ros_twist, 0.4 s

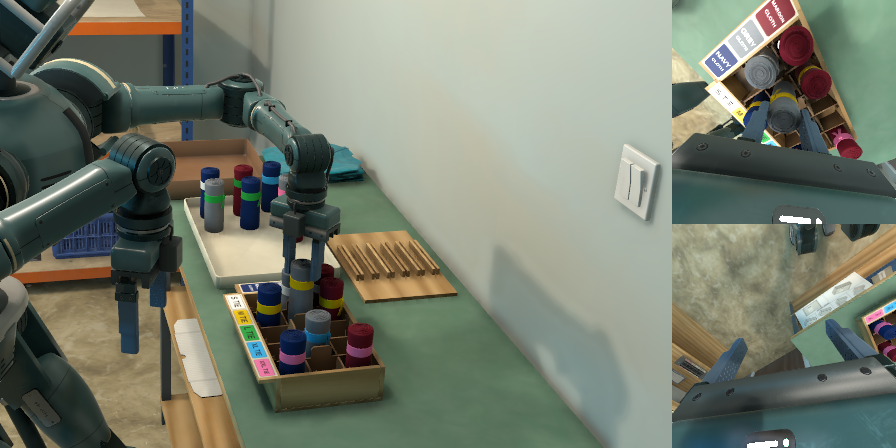R 329 -297 281, 0 0 -100, 0 100 0, 110. L 465 162 146, 0 0 -100, 92 -38 0, 40. Base. Camera 669 -1400 921, -9 91 -40, 99 12 6

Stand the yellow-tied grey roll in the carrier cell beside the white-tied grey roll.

right_twist: {linear: {x: 0.000, y: 0.000, z: 0.000}, angular: {x: 0.00, y: 0.00, z: 0.00}}
right_gripper: {position: 0.110}
left_twist: {linear: {x: 0.000, y: 0.001, z: -0.090}, angular: {x: 0.00, y: 0.00, z: 0.00}}
left_gripper: {position: 0.032}
cmd_vel: {linear: {x: 0.000, y: 0.000}, angular: {z: 0.000}}
